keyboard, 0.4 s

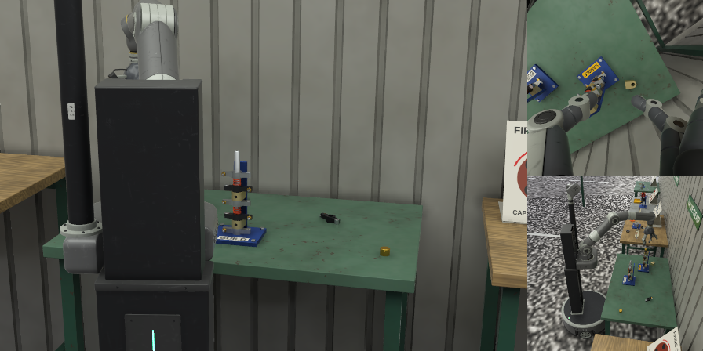R -360 469 2262, 1 100 -2, -60 2 80, 52, tips 0 -40 176, 30 125 157, 0 36 178, -30 125 157. Base. Camera 757, 0 27 96, 100 -1 0

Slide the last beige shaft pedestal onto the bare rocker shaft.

> a4 f87 w56 e33 x6 thumb 0 3 0 index 0 2 -2 middle 0 -2 0
